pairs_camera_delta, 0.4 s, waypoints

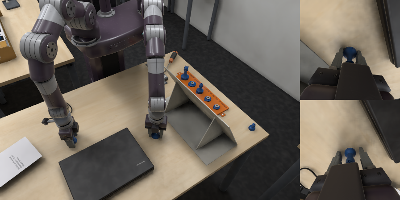R -362 186 1078, 0 66 75, 8 74 -66, 56. L 28 163 1099, 0 66 75, -99 -10 9, 41. Base. Camera 942, 0 -67 -75

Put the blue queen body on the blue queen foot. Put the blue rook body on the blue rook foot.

R: position x=+0 y=-1 z=-1 grip=-45 | L: position x=+0 y=+0 z=+0 rotation rx=+0.1 ry=+0.2 rz=+0.2 grip=-10 | base forward=+0 left=+0 turn_left=+0.0
